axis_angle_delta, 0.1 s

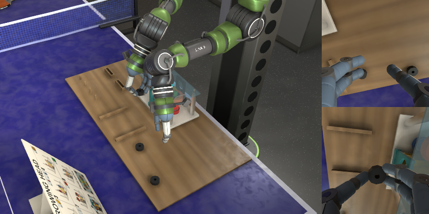R 486 103 136, -1 0 -100, -98 -20 1, 20, tips 0 -18 144, 12 19 146, -12 19 146. L 512 300 109, 0 0 -100, 35 94 0, 37, tips 0 28 146, 12 -26 147, -12 -26 147. Base. Camera 948 938 901, -42 -62 -66, -84 54 2

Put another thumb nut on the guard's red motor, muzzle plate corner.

right position: -3.8 -5.3 3.2; rotation: -0.06 0.32 0.95 4.8; gripper: 0.5; thumb: 0.0 1.3 -0.5; index: 0.0 -1.2 -0.4; middle: 0.0 -1.2 -0.4
left position: 3.7 -3.7 -3.5; rotation: -0.01 0.00 1.00 9.5; gripper: 3.7; thumb: 0.0 0.0 0.0; index: 0.0 0.0 0.0; middle: 0.0 0.0 0.0
base: 0.0 0.0 0.0
